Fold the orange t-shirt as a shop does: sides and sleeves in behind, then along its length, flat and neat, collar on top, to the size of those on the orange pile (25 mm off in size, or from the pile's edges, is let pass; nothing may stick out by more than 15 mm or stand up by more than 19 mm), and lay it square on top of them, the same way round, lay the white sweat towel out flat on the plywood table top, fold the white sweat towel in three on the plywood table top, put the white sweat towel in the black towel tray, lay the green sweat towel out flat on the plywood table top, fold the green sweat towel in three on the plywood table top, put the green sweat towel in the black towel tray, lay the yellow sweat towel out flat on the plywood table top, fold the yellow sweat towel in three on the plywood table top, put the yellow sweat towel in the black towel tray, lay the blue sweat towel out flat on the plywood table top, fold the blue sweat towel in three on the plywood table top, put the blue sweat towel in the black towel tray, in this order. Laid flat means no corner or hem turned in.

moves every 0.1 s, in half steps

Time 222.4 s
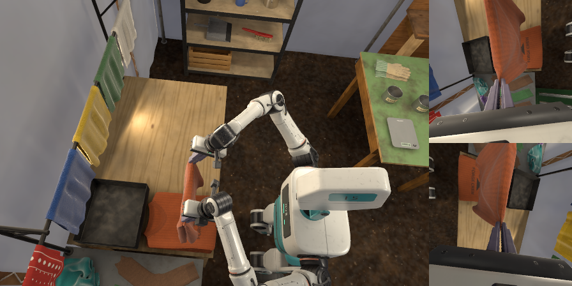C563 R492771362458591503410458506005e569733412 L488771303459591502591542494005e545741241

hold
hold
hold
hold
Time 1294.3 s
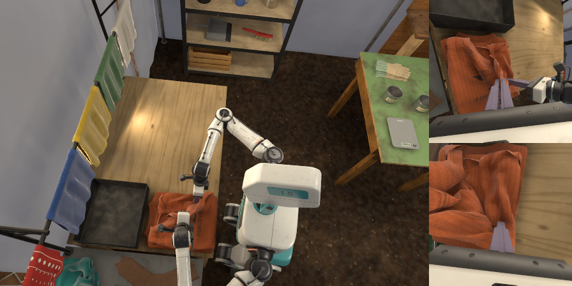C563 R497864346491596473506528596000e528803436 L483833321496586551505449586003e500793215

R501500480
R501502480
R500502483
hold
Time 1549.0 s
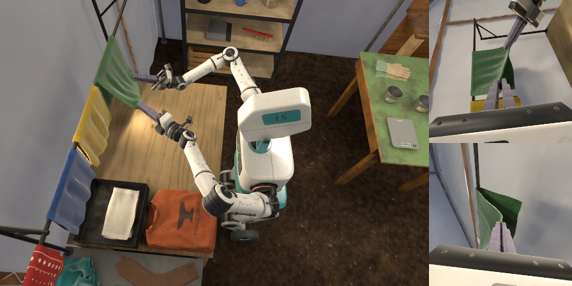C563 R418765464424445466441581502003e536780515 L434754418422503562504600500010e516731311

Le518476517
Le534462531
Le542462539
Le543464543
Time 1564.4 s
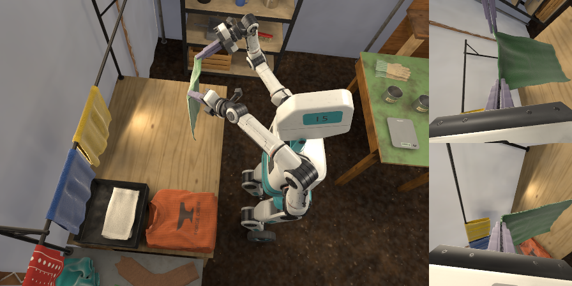C563 R493743474419548467553585495003e569781513 L488743426434545561552585494004e581711328

hold
hold
hold
hold
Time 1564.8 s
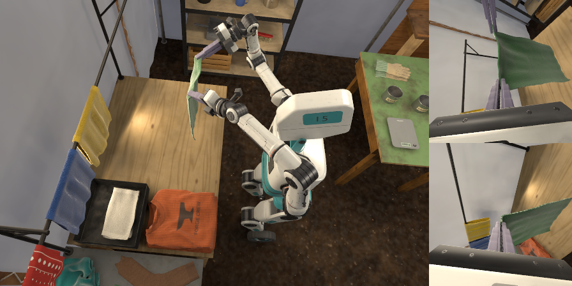C563 R493743474419548467553585495003e569781513 L488743426434545561552585494004e581711328

hold
hold
hold
hold
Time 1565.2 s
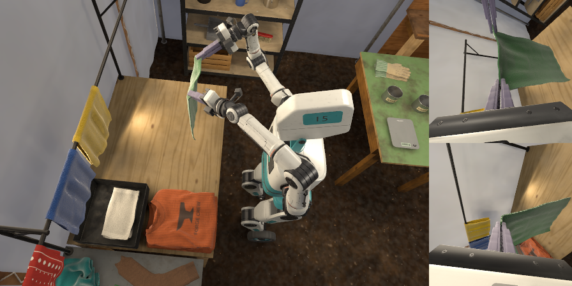C563 R493743474419548467553585495003e569781513 L488743426434545561552585494004e581711328

R492500490 L494500490
R485502480 L486502482
R479504476501498502500 L481504475501498502500e485504478
R479504474 L481504473e483504474
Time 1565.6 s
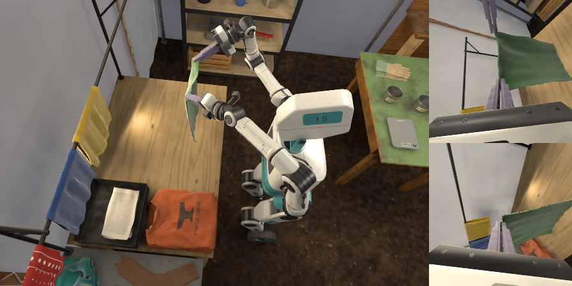C563 R490743470419548466552585495003e566781511 L485743422434544561551586495004e579711325

R479504474 L481504475e481506473
R476502473498500501500 L480504471498498501500e479506474
R473504470499498503500 L477506470e479508474
R473506470 L475504471499498503500e478510472
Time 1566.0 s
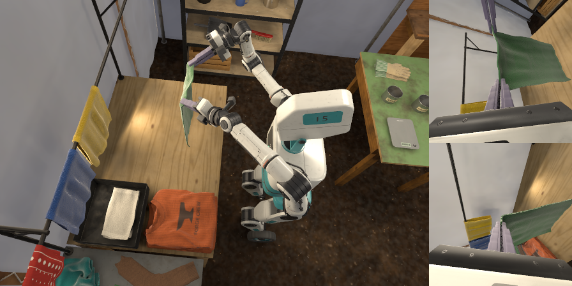C563 R484744464418546465551586495003e563781509 L480744416433544560551586495004e575713319

R473506470499498503500 L473506470e478510472
R470506469 L472506468501498502500e478512472
R468508468501498502500 L470506469501498502500e475514471
R466508469501498502500 L468506470499496503500e474516472
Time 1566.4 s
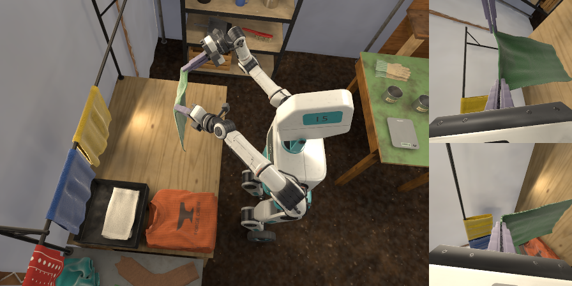C563 R478746457418545464550587496003e558782506 L474746409431542559549587495004e570716313

R464508469499498503500 L468508470e472516473
R464508469 L468510468499498503500e474518472
R462508470499498503500 L466508469501498504500e472520473
R462508470500498504500 L464510469501498502500e471522475
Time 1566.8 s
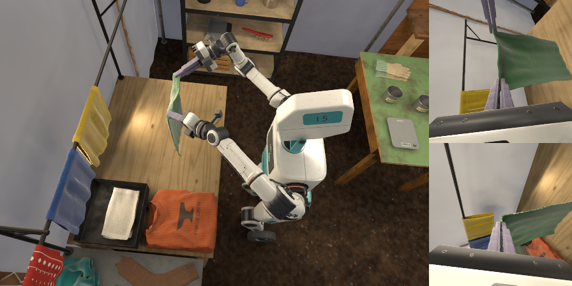C563 R469748450418544463548588497003e553783502 L467748402429541557548588496004e564720307

R461510473 L462510470499498503500e469524478
R459510473499498503500 L461510473499496503500e469526478
R459512473501498502500 L461510473e469526482
R459512473501498504500 L460512475501498502500e475522486
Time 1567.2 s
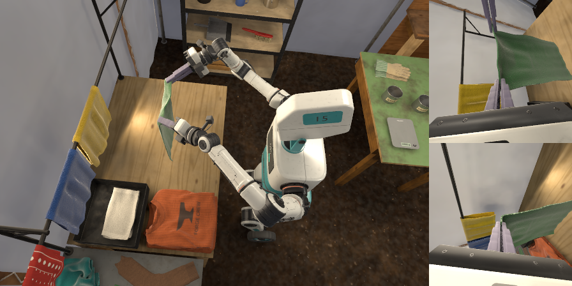C563 R461750444418542462547588497003e549784498 L458750396428541556547588497004e557725302

R458512476500498504500 L460512475500498504500e480518493
R457512479 L459512478500496504500e481516497
R456510481499498503500 L458512480e480516499
R456510483500498504500 L458512482499498503500e481516501
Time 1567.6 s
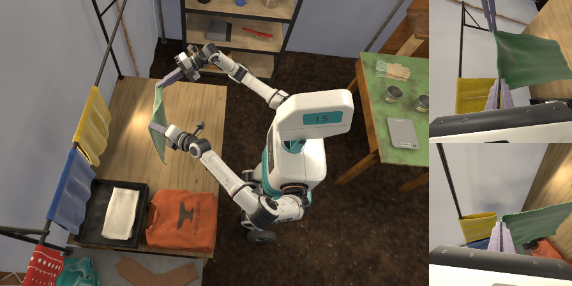C563 R451753440418540460545589498003e545785493 L449753392426539554545589497004e552729301

R457514485500498504500 L458512482500498504500e481516501
R458512487500500506500 L459512484500498506500e481518501
R459512489501500508500 L460512486501500508500
R458514487499500509500 L458512487501500508500
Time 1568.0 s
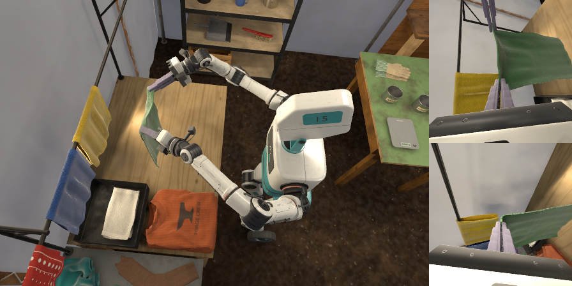C563 R442755437416537460541591498003e542786489 L440756388424536554541591498004e548733301

R457514489499500509500 L459514489501500508500
R459514489501500508500 L459514490501500508500
R460514492501500508500 L459514489501502508500
R460514492499500509500 L459514490501502508500
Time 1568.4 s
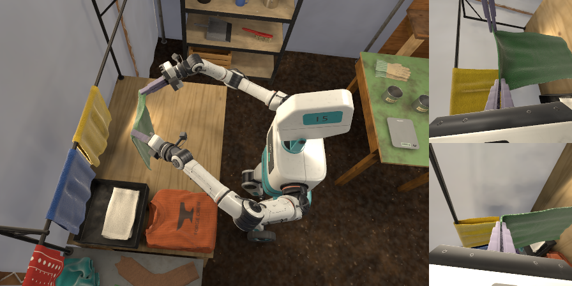C563 R433759434414532459536593499003e539789485 L431759386422531555536593498004e542739301

R460516492499502509500 L459514490501500508500
R461514494501502508500 L461514494501500508500
R463512493500500506500 L463514493501502508500
R464514495500500506500 L463514493500502506500
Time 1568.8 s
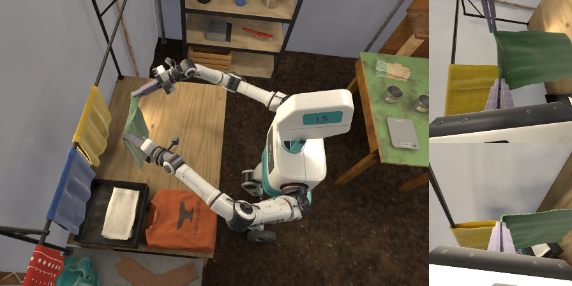C563 R424762433413528460531595499003e537791482 L423762384421526556531595498004e537746302

R466514496500500506500 L464514495500500506500
R469512498500500506500 L467512498500500506500
R471512499499500507500 L470510499500500506500
R471512499500500506500 L471510497502500506500
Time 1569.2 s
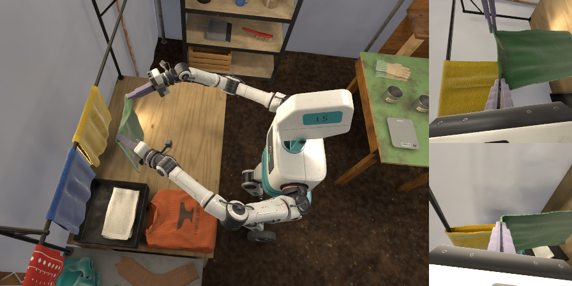C563 R417765432412524460527596499003e536792478 L415765384420523556527596498004e532754304

R474510500500500506500 L473510498502500506500
R478506500500502506500 L476508499
R487504501 L485504500500500504500
R496502500 L496502500
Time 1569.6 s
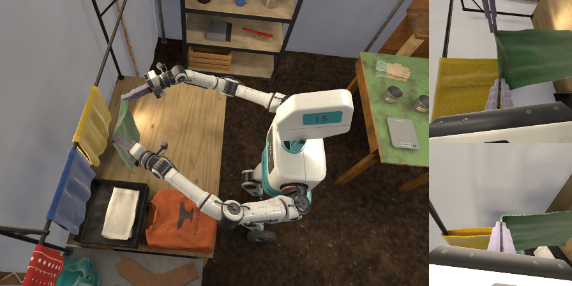C563 R413767432411522460524597499003e535793476 L411766384420521556524597499004e529760306

L502500499500500500500
hold
hold
hold
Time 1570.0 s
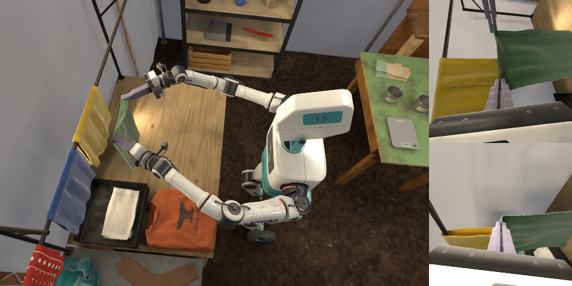C563 R413767432411522460524597499003e534793476 L411766384420521556524597499004e529760306

hold
L497500499
hold
hold
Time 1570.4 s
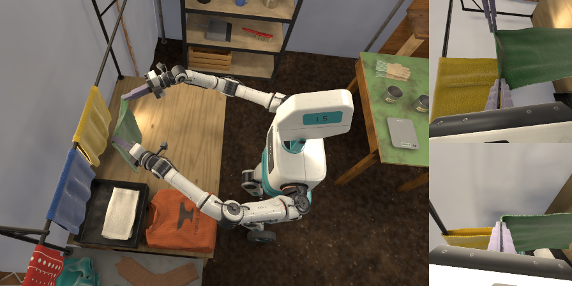C563 R413767432411522460524597499003e534793476 L411767384420521556525597499004e529760306

hold
hold
hold
hold
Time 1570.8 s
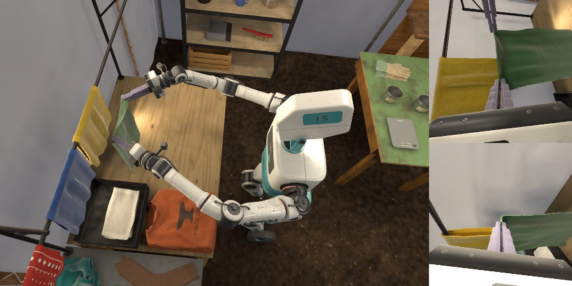C563 R413767432411522460524597499003e534793476 L411767384420521556525597499004e529760306

hold
hold
hold
hold
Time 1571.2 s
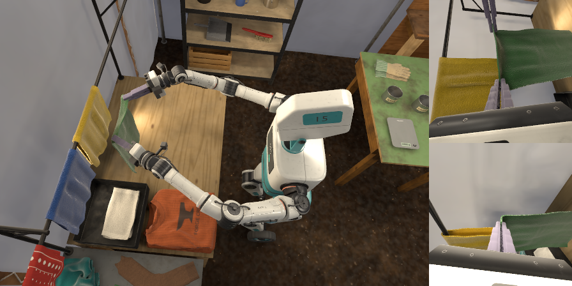C563 R413767432411522460524597499003e535793476 L411767384420521556525597499004e529760306

hold
hold
hold
hold
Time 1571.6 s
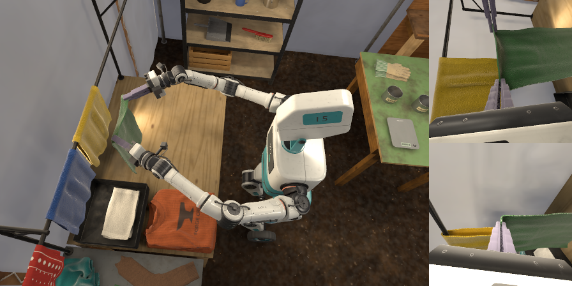C563 R413767432411522460524597499003e535793476 L411767384420521556525597499004e529760306

hold
hold
hold
hold
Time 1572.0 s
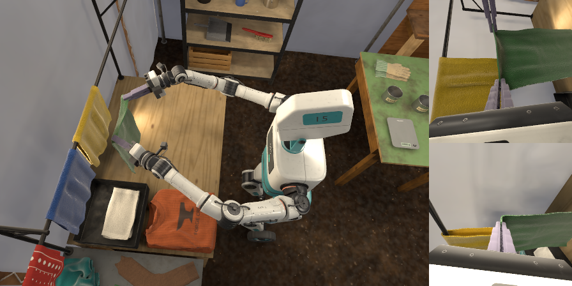C563 R413767432411522460524597499003e534793476 L411767384420521556525597499004e529760306

hold
hold
hold
R509508501500498500500 L509508501
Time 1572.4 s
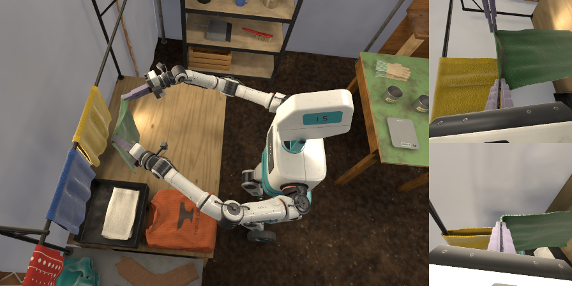C563 R414767432411522460524597499003e534793476 L411767384420521556525597499004e529760306

R517516500499498498500 L517516500501500497500
R522520500499500496500 L523520499500500496500
R522522500500500496500 L523522499500500496500
R523524499500498496500 L523524499500500496500
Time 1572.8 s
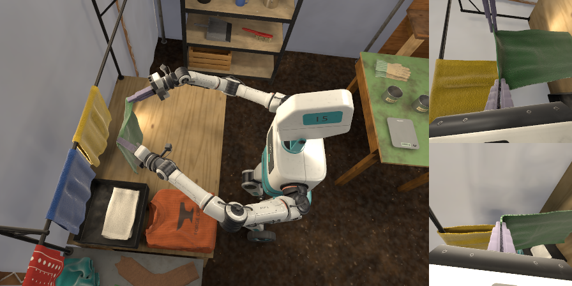C563 R418771432412524460527596499003e536796479 L416771383421523556527596499004e531756303

R525526498500498496500 L526526500500500496500
R527526498500500496500 L528526500499500496500
R528526500500500496500 L530528501498502494500
R530528499500500496500 L530530501500500494500
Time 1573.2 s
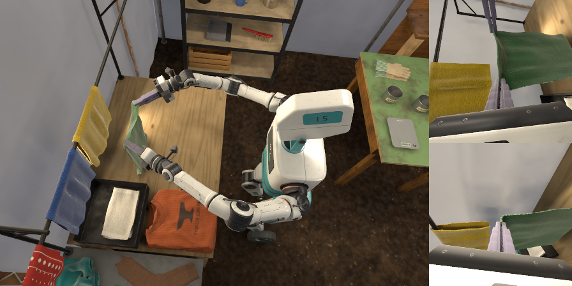C563 R424777432413528460531595499003e539800483 L422777383422526557531595499004e535748303

R530530499500500494500 L530532499500498494500e532432543
R532532500 L532528498e526454526
R532532498500498496500 L532534494498498494500e516480502
R531534496500498494500 L533536495500498494500e511492489
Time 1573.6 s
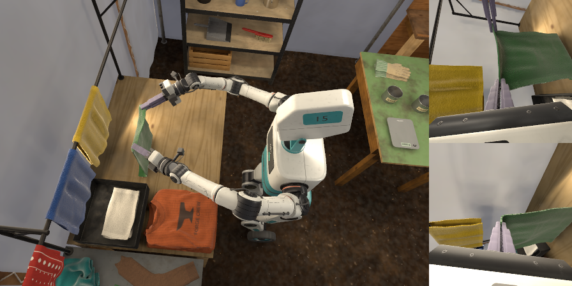C563 R431784431414531459534594499003e544805488 L429784383422529555534594499004e541738309

R534534499500500494500 L534536499500498494500e507496484
R536536498500500496500 L534536499e507498484
R536538498500500496500 L536536498498498494500e507498486
R536538498500500494500 L538540498500498494500e507498486
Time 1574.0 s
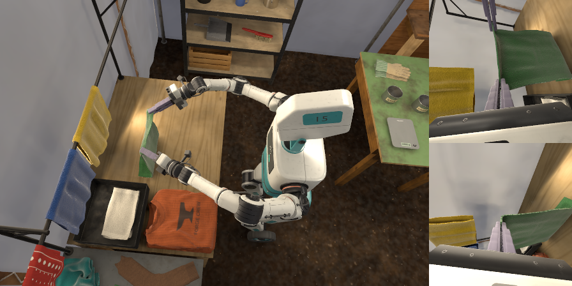C563 R439792431415534460537593499003e549810492 L437792383422532554537593499004e543737305

R538538498500500494500 L539538499500498494500e506496489
R539538499500498494500 L538538498500500494500e504498488
R540540499500498494500 L538540498500500494500e504500488
R540542499499500492500 L540542499500500494500e503504486
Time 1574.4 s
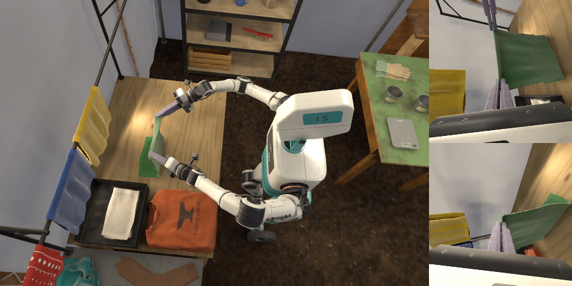C563 R448801431417537459541591498003e555814497 L445801382423535554541591499004e544737303

R540542497501500491500 L540542499499500492500e501504487
R540540497501500491500 L540542499499500492500e502504488
R542542498499500492500 L542542498499500492500e500506489
R542544498500500494500 L542544498499500492500
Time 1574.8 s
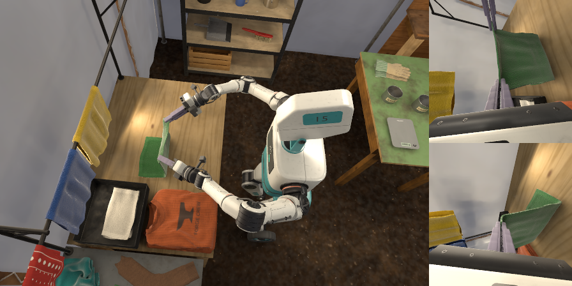C563 R457810431419541459546589498003e561817500 L454810382425540553546589498004e544738300

R543542500500500494500 L542542498500500494500
R542542498501498491500 L542544498500500494500e496512484
R542542498501498491500 L542544498501500491500e492522475
R542544498499500492500 L542544498501500491500e491530471
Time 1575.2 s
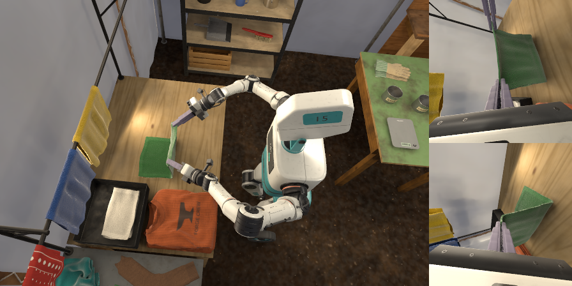C563 R466819430421546459551586498003e568819504 L464819381427544553551586498004e543741297

R543544500499500492500 L542544498499500492500e491534467
R543544500501500491500 L544544497499502492500e491540467
R542544498501500491500 L544544497500502494500e491542467
R542544498499500492500 L542544498500500494500e489546468
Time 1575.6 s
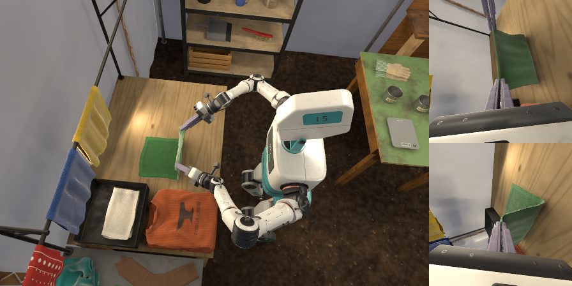C563 R474827430423549459555584498003e576821508 L472828381430547553555584498004e541749290

R542544498499500492500 L540542499499500492500e490542476
R542542498501500491500 L540542499499500492500e492538480
R540542499500500489500 L540542497501500491500e493536483
R540542499500498489500 L540544497500498489500e492530490
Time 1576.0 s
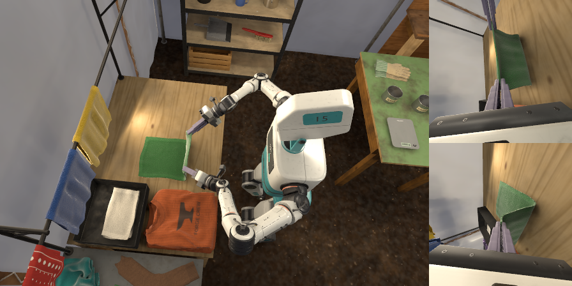C563 R484837430427554459560580497003e582821510 L482838380433552553560580498004e539758285

R540544499500498489500 L540542499498498490500
R538542498500500489500 L539542499499500492500
R536540498500500489500 L538542498499500492500
R536540498501500491500 L535540497498498490500
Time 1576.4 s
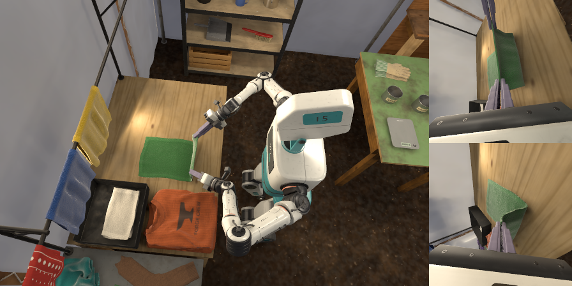C563 R493846429431559459566575498003e588820512 L490847380436557552565576497004e537764284

R537540500501500491500e522490511 L537538500498498490500
R537538500500500489500 L537538500499500492500e492530497
R536536498498500490500 L534538499499500492500e495540487
R533536497499500492500 L533536497499498492500e494536491
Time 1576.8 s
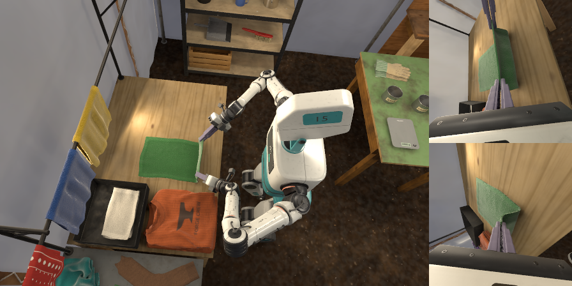C563 R500855429435563459570571497003e593818514 L498855380440561551570571497004e535770284

R533536497501500491500 L533534497499498492500
R532534500501500491500 L532532500499500492500
R532532500499500492500 L532532498497500493500
R532530498499500492500 L532532498497500493500
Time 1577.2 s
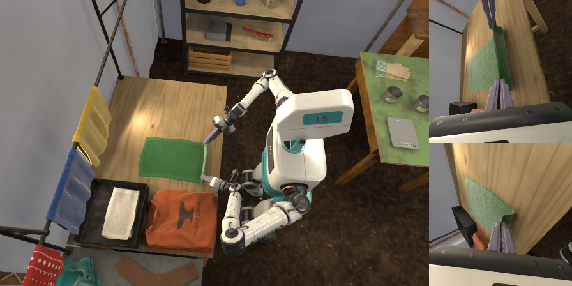C563 R507862429438567458574567497003e597818515 L505862380443565550574568497004e533775285

R530530499500500489500 L530530499498498490500
R528528500500500489500 L527528498497498488500
R528526500500500489500 L527528498497498488500
R528524500500500489500 L528526500498498490500
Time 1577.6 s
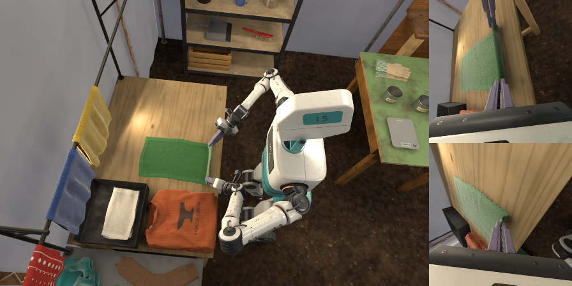C563 R514868429443571458579561497003e599817515 L511869379447570548579561497004e532778287

R525524498500500489500 L525524498498498490500
R523522499500500489500 L523522499496500491500e496512501
R522520500501500491500 L522520500497500493500e497516499
R513514501 L513512499e499514498
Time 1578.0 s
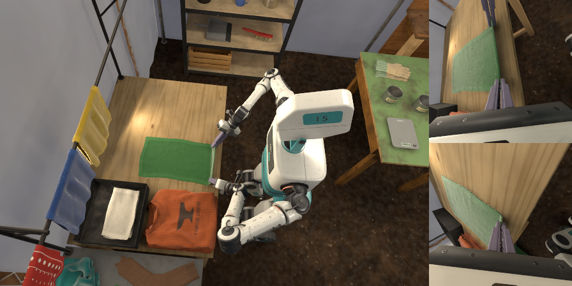C563 R518872429448575459583556497003e600817515 L516873379451574546582557496004e531781288

hold
hold
hold
hold
R500496496498500501513 L502494499499500498512
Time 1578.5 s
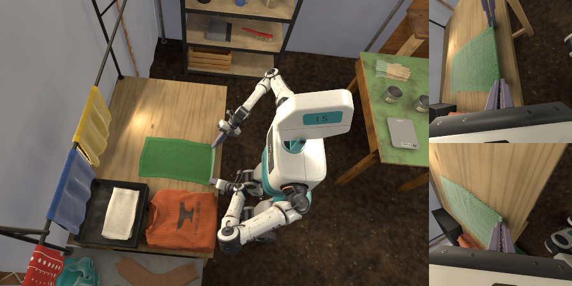C563 R519872429448575459583556497003e600817516 L516873379451574546582557496004e531782288

R500494494497500499500 L502490499
L502492499501500497500
hold
hold
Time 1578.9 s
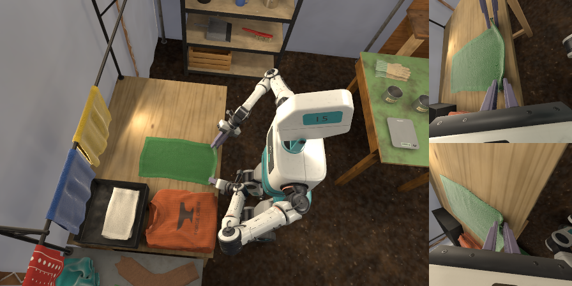C563 R519872428448574458583556496016e600817515 L516872379452575546583555497016e532780287

hold
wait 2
R508496499503500497505 L506498500497498497504
R516494498503502492511 L515494500494498491510
R519492499506504487500 L520490501495498487500
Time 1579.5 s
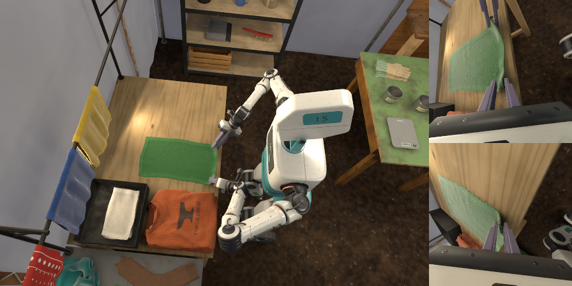C563 R521871428451577460585552496016e599818515 L518871379455578544585552496026e531778289

R520490501507504484514 L520490501494496485508
R517488500507504480500e467508492 L519488499491496482500
R517486500510504477504 L517486500487496479504
R515484500512504476500 L514484498487496477500
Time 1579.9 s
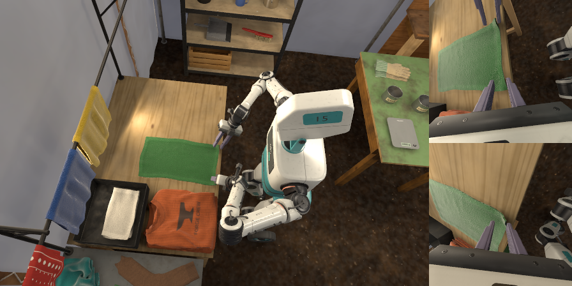C563 R525868428462586467592539497034e592820513 L522868379465586537592539495034e530767294

R513482501510504477503 L512484497487496477503
R509482501511504478500 L509482496487496479500
R507484501511504478503 L508482499488496481503
R504486500508504482500 L506486498489496483500
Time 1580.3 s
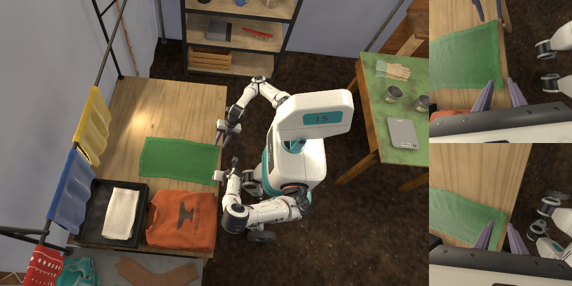C563 R526864428476594474597524496040e580824507 L524864378477593527597525495040e533753302

R503486501507502486500 L504488499492496486500
L502492499496498491500
R500498500501500497500
hold
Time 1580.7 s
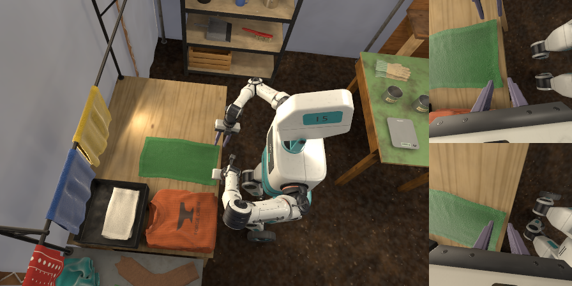C563 R527863428480595477598519496040e575825505 L524863378482595525598519496040e534749305

hold
hold
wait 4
L500500500501492497500
R500500500502500499500 L500500500501486497500
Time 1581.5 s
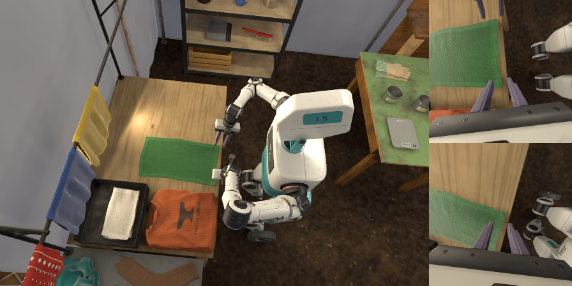C563 R527863428480595477598519496040e575825505 L524863378482595524598518500040e534750304

R500500500502502499500 L498500501500482496500
R500500500502502499500 L500500500502482495500
L500500500502480495500
R498502501 L499500498502478495500
